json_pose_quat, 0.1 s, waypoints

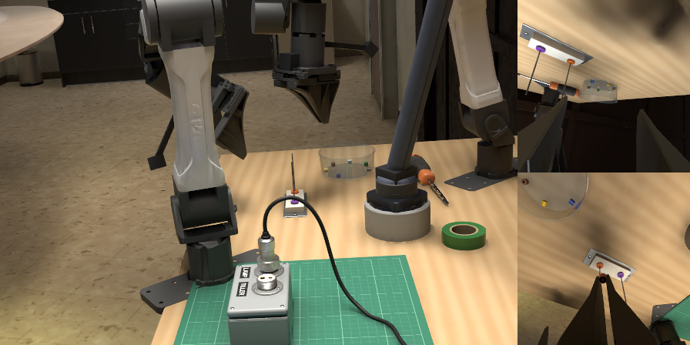R 204 -25 993, -1 13 -99, -100 -8 0, 7. L 287 121 952, -9 -75 -65, 99 -12 0, 75. Camera -750 705 1301, 81 -50 -32, -55 -83 -9
{"right": {"position": [0.204, -0.025, 0.993], "rotation": [0.045, -0.734, 0.676, 0.045], "gripper": 0.007}, "left": {"position": [0.287, 0.121, 0.952], "rotation": [0.275, 0.681, 0.603, -0.311], "gripper": 0.075}}

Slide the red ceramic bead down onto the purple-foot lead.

{"right": {"position": [0.201, -0.010, 0.992], "rotation": [0.033, -0.813, 0.579, 0.042], "gripper": 0.002}, "left": {"position": [0.286, 0.118, 0.951], "rotation": [0.276, 0.687, 0.592, -0.318]}}
